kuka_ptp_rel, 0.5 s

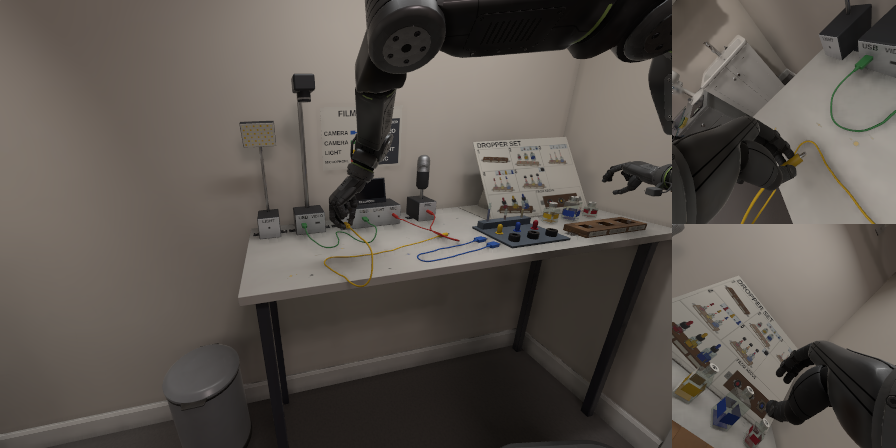R joints -23 7 0 124 0 -17 0, 462 -214 965, 72 -5 -69, 69 11 71, 30, tips 12 18 104, 20 61 105, 5 61 105, -8 33 56, -18 33 50. L joints 43 94 -77 99 59 -67 121, 326 583 932, 4 -17 -98, 17 -97 18, 6, tips 12 -32 104, 20 -50 105, 4 -51 105, -9 -36 47, -18 -35 43. Torso joints 829. Base. Camera -338 618 1164, 94 -1 -33, -2 -100 -4

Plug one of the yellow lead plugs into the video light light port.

R: PTP_REL {A1 -0.06, A2 0.06, A3 0.04, A4 0.03, A5 0.06, A6 0.05, A7 0.04}
L: PTP_REL {A1 0.00, A2 0.08, A3 0.00, A4 0.16, A5 -0.04, A6 -0.04, A7 0.10}
L: GRIP(0.0)
SET_base({forward 27.0, left 75.0, turn_left -0.01})
